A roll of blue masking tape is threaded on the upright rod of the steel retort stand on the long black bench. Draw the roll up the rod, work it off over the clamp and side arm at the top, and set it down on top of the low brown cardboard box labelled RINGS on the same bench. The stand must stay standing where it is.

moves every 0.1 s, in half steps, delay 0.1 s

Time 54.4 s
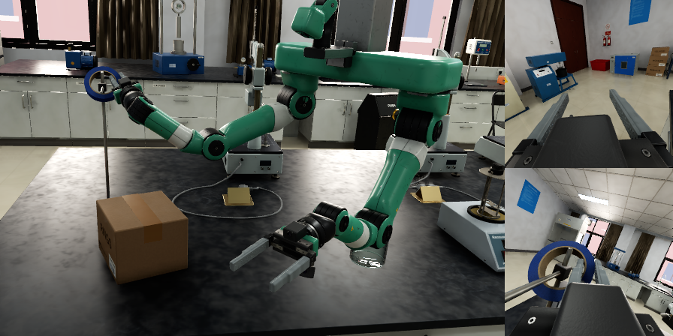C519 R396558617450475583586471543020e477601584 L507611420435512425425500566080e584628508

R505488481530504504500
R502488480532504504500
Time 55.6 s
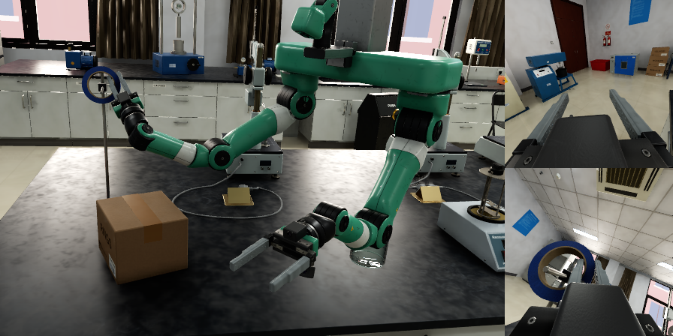C519 R399556602451445568587460530020e482608583 L507611420435512425425500566080e584628508

R530530408467492488500
R532534412464492487500
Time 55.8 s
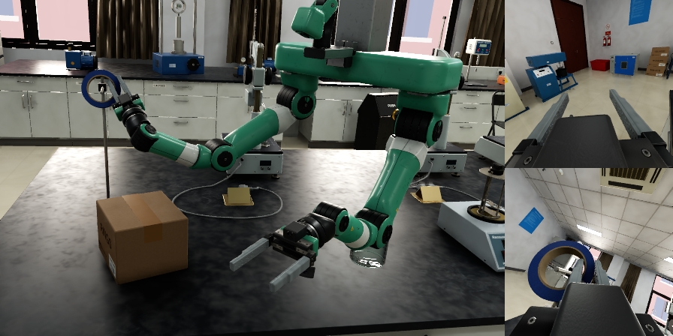C519 R401558596448451570585461536020e483607578 L507611420435512425425500566080e584628508

R532540423463490485500
R530548434461488484500
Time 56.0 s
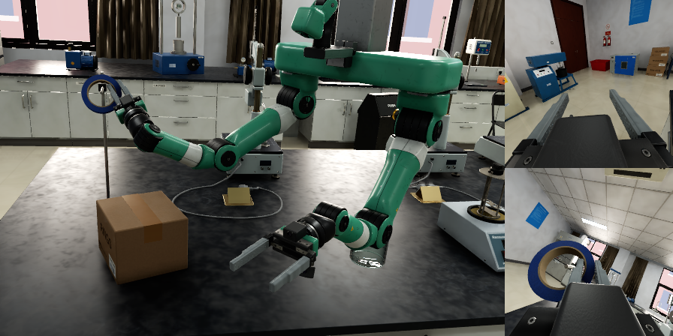C519 R403560588445460573583462541020e485605573 L507611420435512425425500566080e584628508

R528558449457486482500
R526568460456486480500
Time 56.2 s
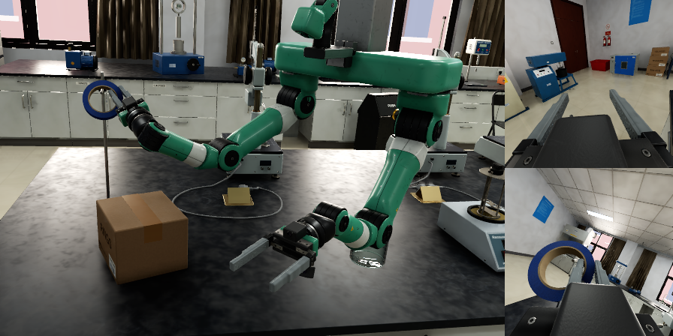C519 R406565582440473575579463549020e488603567 L507611420435512425425500566080e584628508

R529584466456486478500
R533596466457486477500
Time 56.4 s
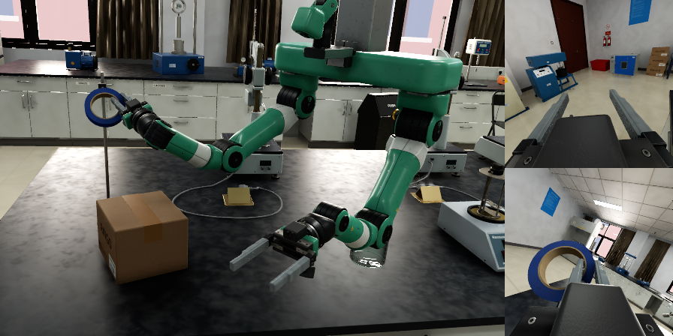C519 R408569579437483576576465555020e489604566 L507611420435512425425500566080e584628508

R539606464457486477500
R542610462457484477500
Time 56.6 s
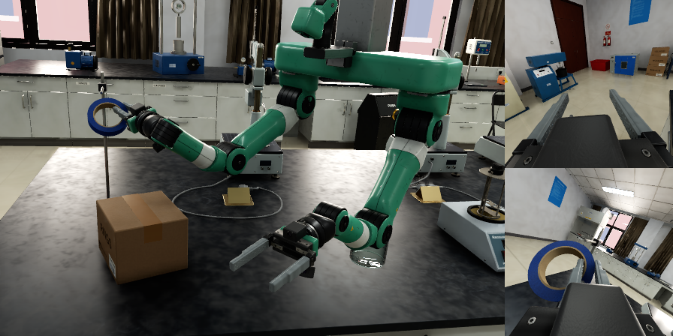C519 R410576577433496574571467562020e492606565 L507611420435512425425500566080e584628508

R543614459457484477500
R545614459457482475500
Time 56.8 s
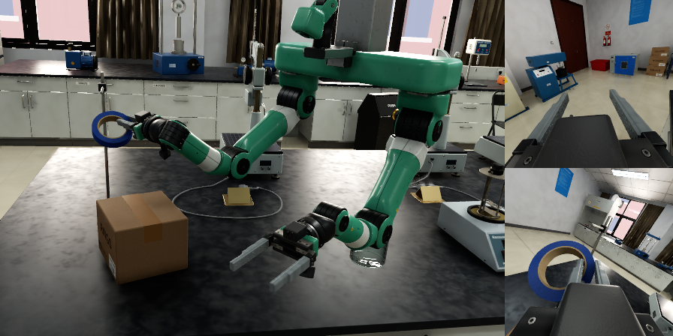C519 R414585574430508571566470569020e495609565 L507611420435512425425500566080e584628508

R546614456457482475500
R546612456457482477500
